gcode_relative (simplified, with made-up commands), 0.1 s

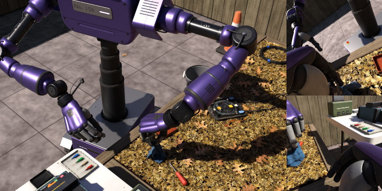R 530 233 654, -36 50 -79, 82 58 0, 27, tips 26 55 218, 42 108 220, 11 109 220, -17 70 116, -37 68 104. L 475 544 679, 2 -2 -100, 3 100 -2, 0, tips 27 -68 217, 42 -89 219, 11 -88 218, -18 -75 98, -39 -73 89. Camera 1665 1085 2066, -69 -35 -63, -45 89 0

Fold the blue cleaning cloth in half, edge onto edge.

T1 G91 G1 X0.0 Y0.0 Z0.0 A0.0 B0.0 C0.0 S26.9
T2 G91 G1 X0.1 Y4.7 Z3.9
